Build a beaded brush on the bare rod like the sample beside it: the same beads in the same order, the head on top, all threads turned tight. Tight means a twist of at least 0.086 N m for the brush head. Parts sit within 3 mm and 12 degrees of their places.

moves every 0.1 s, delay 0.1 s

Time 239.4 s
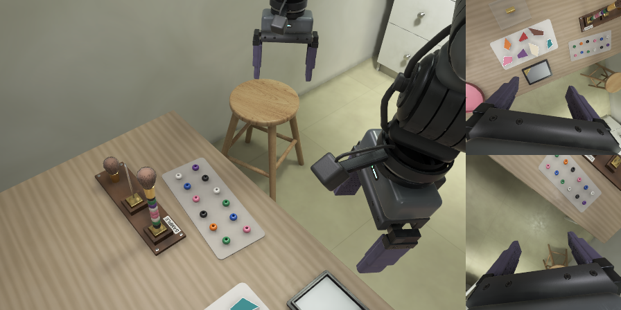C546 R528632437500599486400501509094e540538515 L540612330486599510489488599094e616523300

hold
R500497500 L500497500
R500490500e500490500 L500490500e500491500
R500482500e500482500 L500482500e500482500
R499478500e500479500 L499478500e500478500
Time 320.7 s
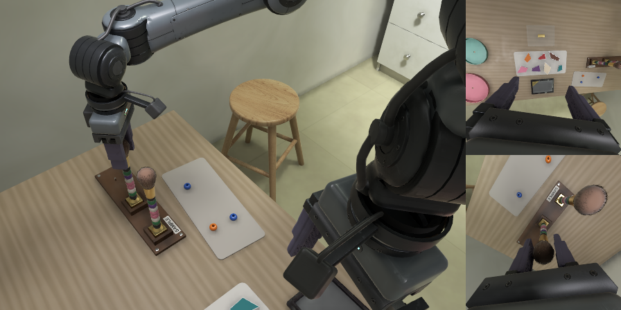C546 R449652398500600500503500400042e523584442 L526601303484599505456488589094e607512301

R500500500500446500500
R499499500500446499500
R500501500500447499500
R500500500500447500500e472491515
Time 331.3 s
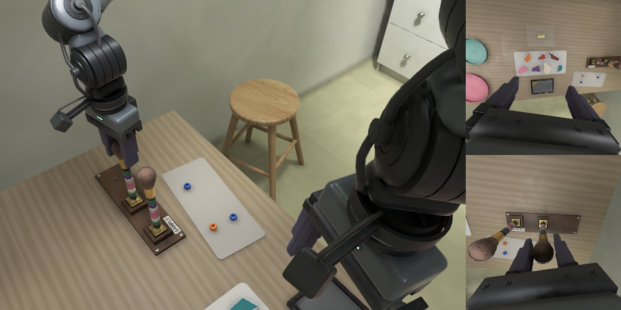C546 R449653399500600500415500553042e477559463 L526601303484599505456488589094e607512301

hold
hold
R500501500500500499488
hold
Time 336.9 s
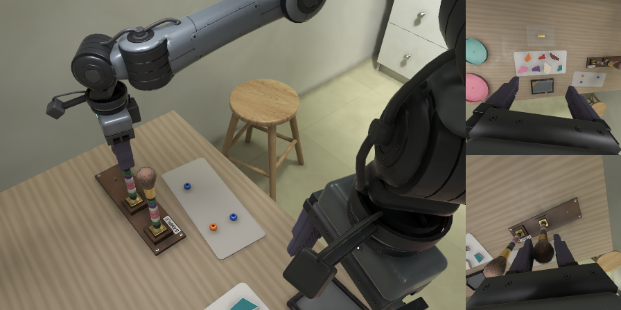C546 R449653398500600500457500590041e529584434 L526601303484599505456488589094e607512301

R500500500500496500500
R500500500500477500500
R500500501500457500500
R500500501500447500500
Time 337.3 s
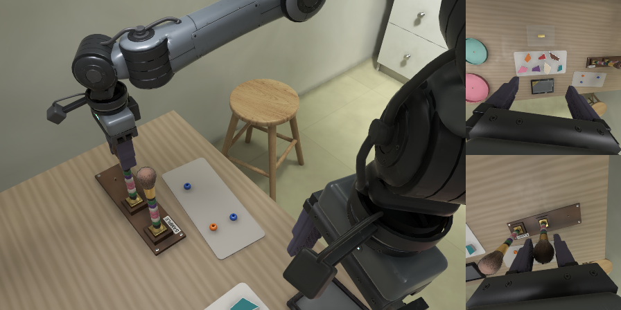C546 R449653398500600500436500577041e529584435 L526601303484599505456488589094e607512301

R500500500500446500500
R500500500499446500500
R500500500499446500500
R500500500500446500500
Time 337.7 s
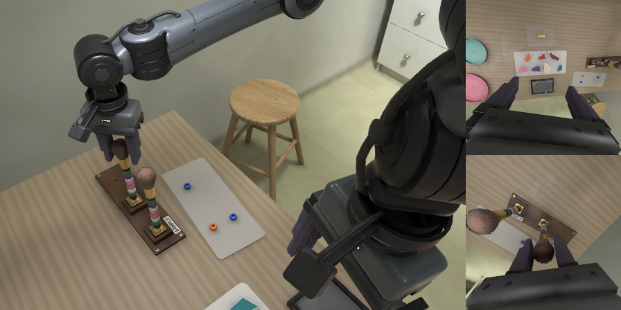C546 R449653398500600500400500506041e529584438 L526601303484599505456488589094e607512301

R499500500500446500500
R500500500499446500500
R500500500499446500500
R500500500500446500500
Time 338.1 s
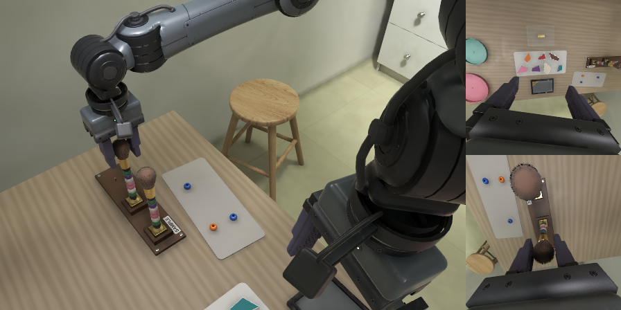C546 R449653398500600500428500430041e528584441 L526601303484599505456488589094e607512301

R500500500500446500500
R500500500500446499500e485499503
R500500500500446499500
R499499500500446500500
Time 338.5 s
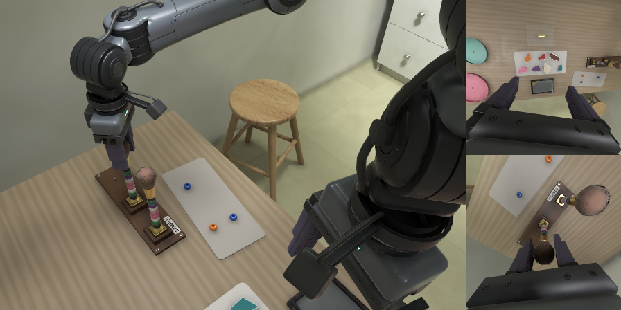C546 R449653399500600500503500400041e523584442 L526601303484599505456488589094e607512301

R500500499500446500500
R500500500500446500500
R499500500500446499500
R500500500500446499500e472491512
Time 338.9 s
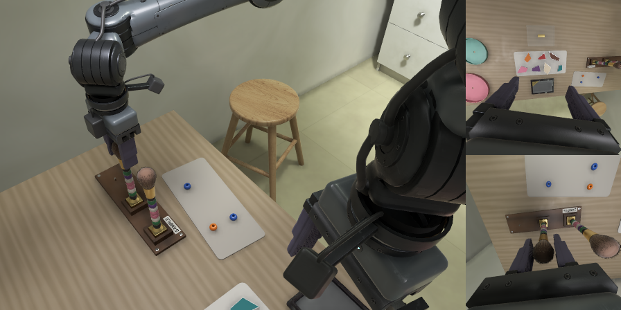C546 R449653399499600500576501435041e516582446 L526601303484599505456488589094e607512301

R500500499500447500500
R500500501500447500500
R501500501500446499500
R500500500500446499500
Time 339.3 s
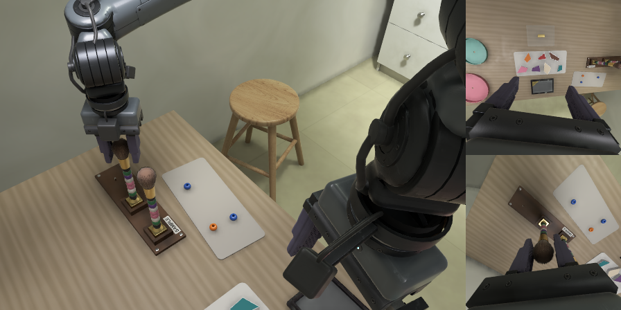C546 R449653398499600500600501501041e503578453 L526601303484599505456488589094e607512301

R499500499500446500500e477487512
R500500499499446500500
R501500500500446499500
R500499501500446500500e481486508
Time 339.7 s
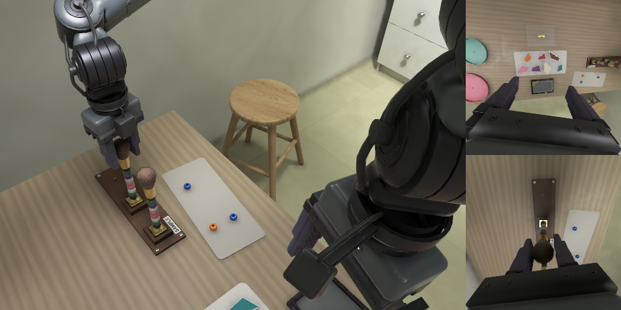C546 R449653398500600500559500581041e493571459 L526601303484599505456488589094e607512301

R499499499499446500500
R500501500500446500500
R499500500500446500500
R500499499500446499500e485487503
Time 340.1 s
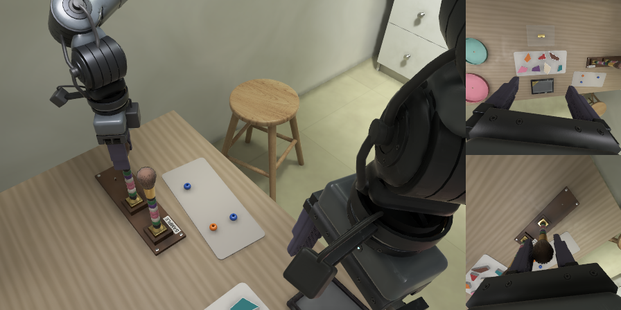C546 R449653399500600500481500598041e484565462 L526601303484599505456488589094e607512301

R500500500500446500500
R500500500500446500500
R499499500500449500500
R500500500500468500500
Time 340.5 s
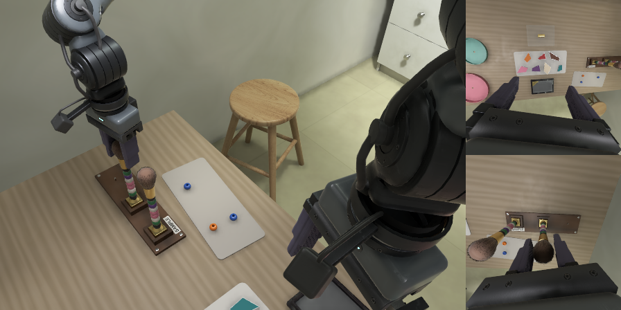C546 R449653399500600500415500553041e477559463 L526601303484599505456488589094e607512301

hold
R501500500
R500499500500500499486
R500500500
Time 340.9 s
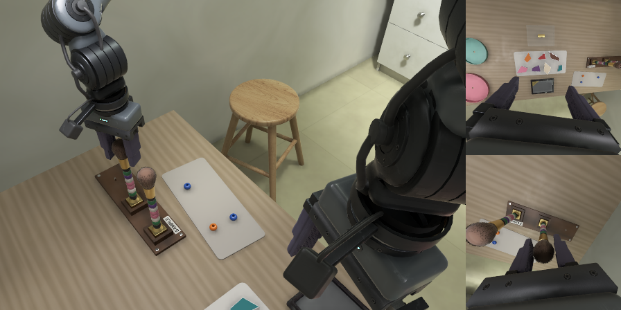C546 R449653398500600500407500536041e475556463 L526601303484599505456488589094e607512301

hold
hold
hold
hold
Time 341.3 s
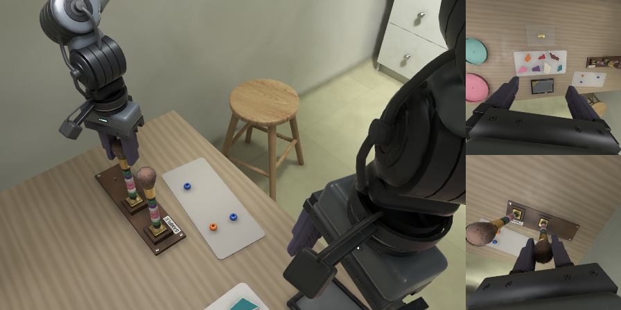C546 R449653399501600500407500536033e475556462 L526601303484599505456488589094e607512301

hold
R500500500499501501493
R500500500499501501504
R499500500500500500500
R499500500
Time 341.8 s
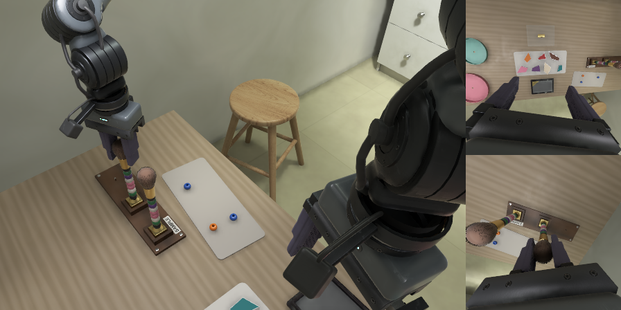C546 R449653399500600499407500537033e475556463 L526601303484599505456488589094e607512301

hold
hold
hold
R500500500500522500500e508508500
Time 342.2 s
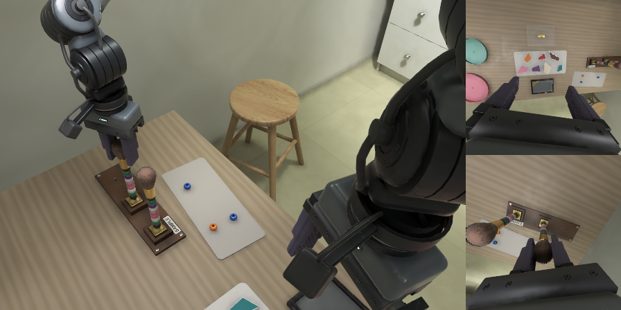C546 R449653398500600499407500537033e475556463 L526601303484599505456488589094e607512301

R500500500500544500500
R500500500501552500500
R500500500501552500500e515514497
R500500500500552500500
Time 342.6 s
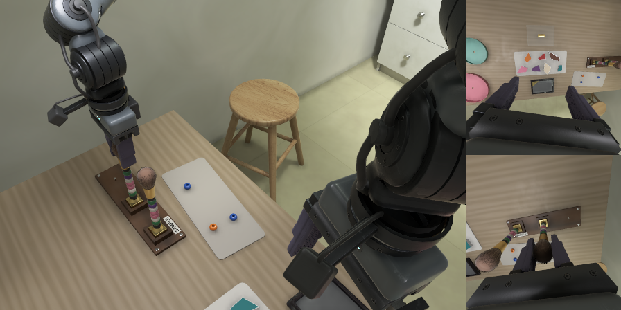C546 R449653398500600500446500584033e479560463 L526601303484599505456488589094e607512301

R500500500500552500500
R500500500500552500500e518515495
R500500500500553500500
R500500500500553500500
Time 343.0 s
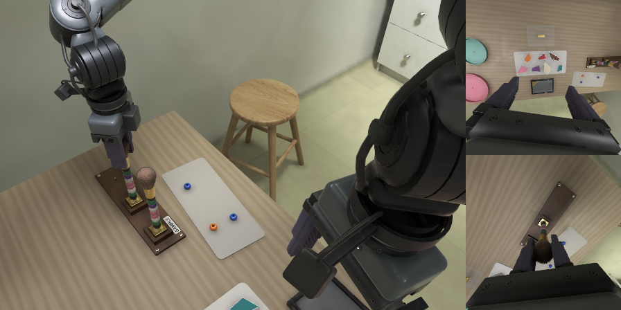C546 R449653398500600500522500598033e486567461 L526601303484599505456488589094e607512301

R500500500500552500500
R500500500501552500500e521515489
R500500500501552500500
R500500500500552500500
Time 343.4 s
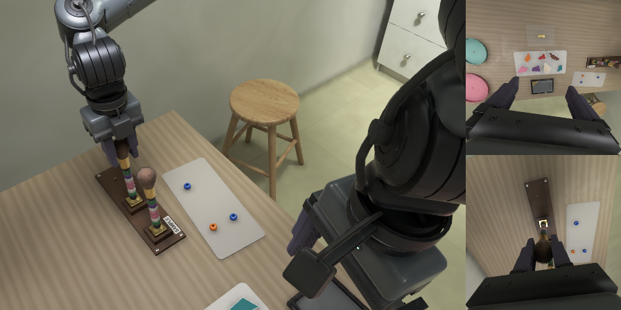C546 R449653398500600500585500552033e495573458 L526601303484599505456488589094e607512301

R500500500500552500500e525513485
R500500500500552500500
R500500499500552500500
R500500500500552500500
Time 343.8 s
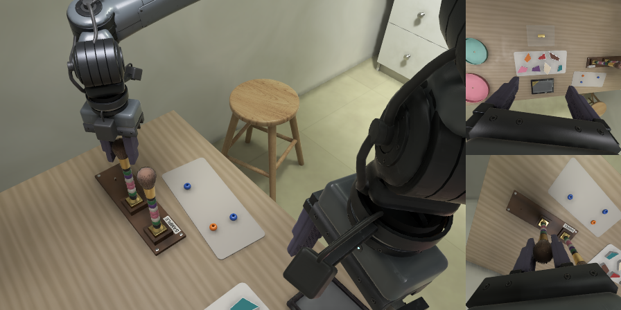C546 R449653398500600500597500476033e505578451 L526601303484599505456488589094e607512301

R500500500500552500500
R500500500500552500500
R500500500500552500500
R500500500500552500500
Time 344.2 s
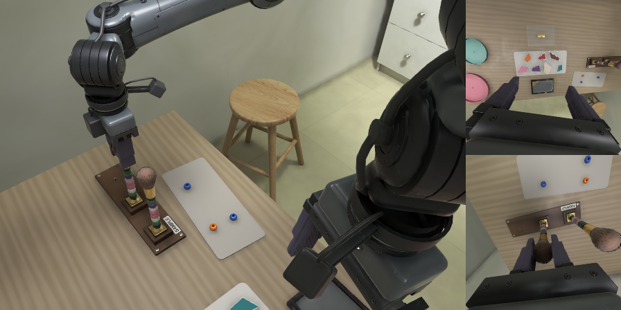C546 R449653398500600500550500413033e516582445 L526601303484599505456488589094e607512301

R500500500499552500500
R500500500500552500500
R500500500500552500500
R500500500500551501500
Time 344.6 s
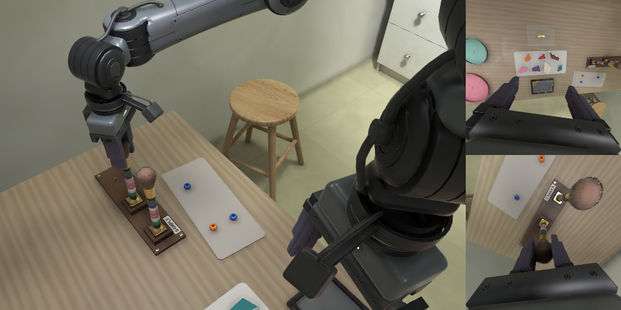C546 R449653398501600500473500404033e524584442 L526601303484599505456488589094e607512301

R500500500500551501500
R500500500500552500500
R500500500500552500500
R500500499500552500500
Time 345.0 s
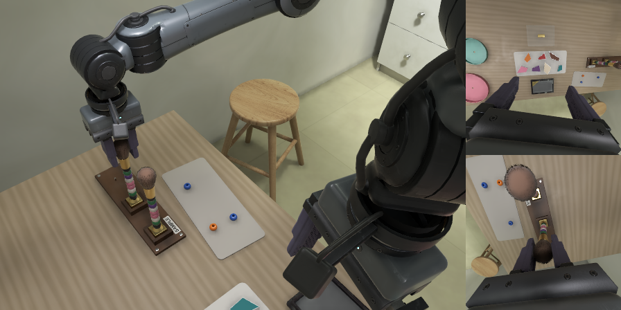C546 R449653399500600500412500452033e528584440 L526601303484599505456488589094e607512301

R500500500500552500500
R500500500501553500500
R500500500501549500500
R500500500500531500500
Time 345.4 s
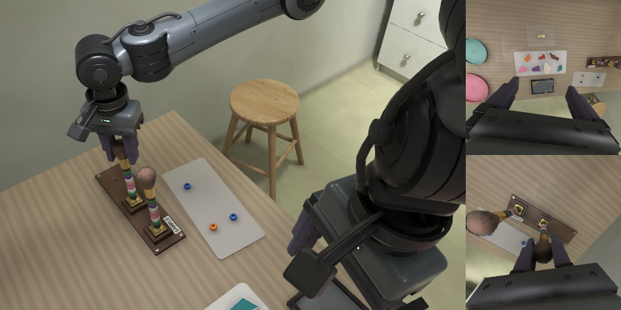C546 R449653398500600500404500527033e529584438 L526601303484599505456488589094e607512301

hold
hold
R500500500500501500514
hold
hold
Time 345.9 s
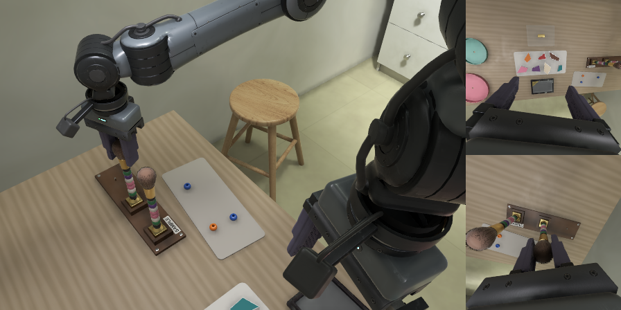C546 R449653398500600499410500544033e529584436 L526601303484599505456488589094e607512301

hold
hold
hold
R500498500
R500489500
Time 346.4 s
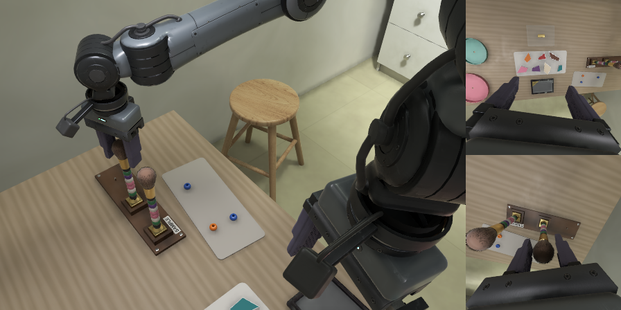C546 R449653398500600500410500544047e529584436 L526601303484599505456488589094e607512301

R500479500
R500471501500497500500
R503467502500494500508
R513470507500491500500e512501515
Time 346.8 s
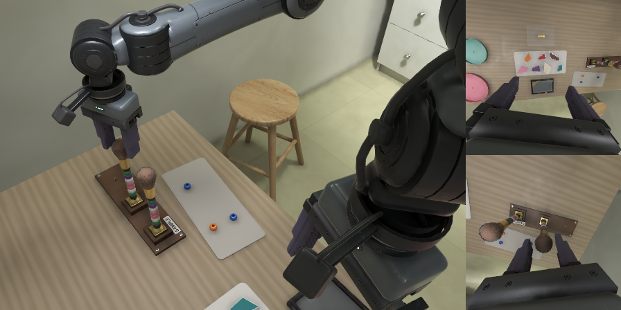C546 R449645398500600499410500543047e529584439 L526601303484599505456488589094e607512301

R524477512500487500516e523501517
R531485516500486500500e529499518
R532489517500486500508e531497517
R527493514500487499500e527497513
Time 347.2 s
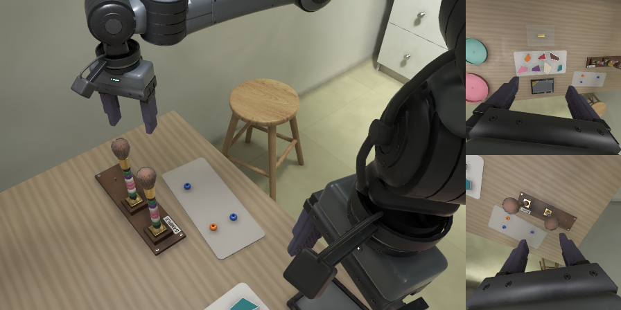C546 R458634403499600499404500527063e538584447 L526601303484599505456488589094e607512301

R519495510501489499500e519498508
R509497505501494500500e510499504
R503500501500498500500e503499501
hold
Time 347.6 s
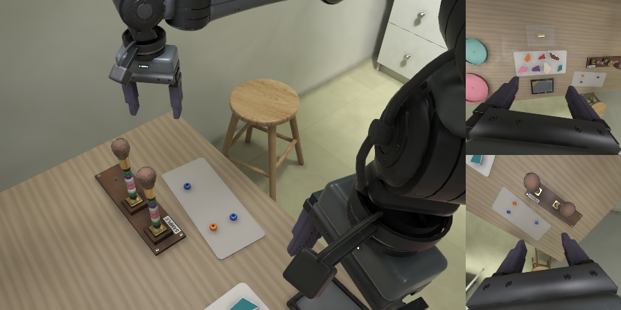C546 R467631408500600500401500511071e546583451 L526601303484599505456488589094e607512301

R500500500
hold
hold
hold
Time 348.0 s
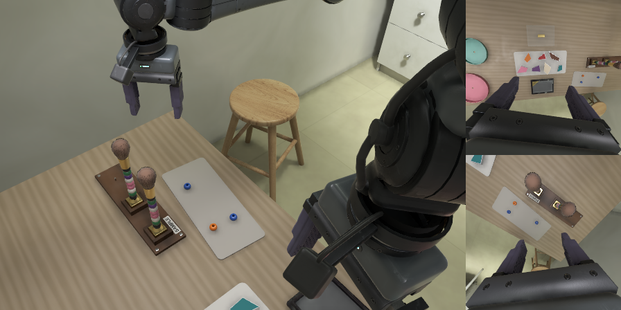C546 R467632408500600500401500511071e546583451 L526601303484599505456488589094e607512301

hold
hold
hold
hold
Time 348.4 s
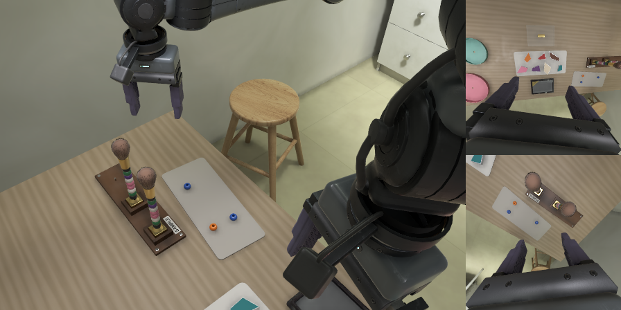C546 R467632408500600500401500511071e546583451 L526601303484599505456488589094e607512301

hold
hold
hold
hold
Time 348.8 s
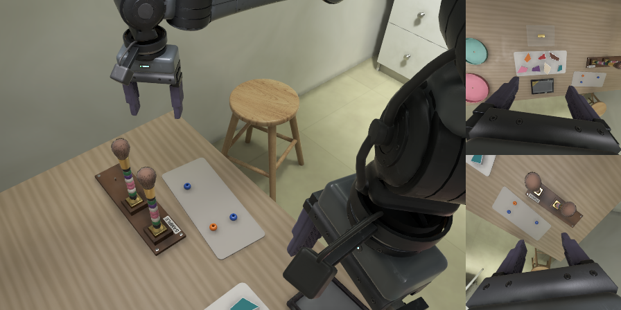C546 R467632408500600500401500511071e546583451 L526601303484599505456488589094e607512301

done
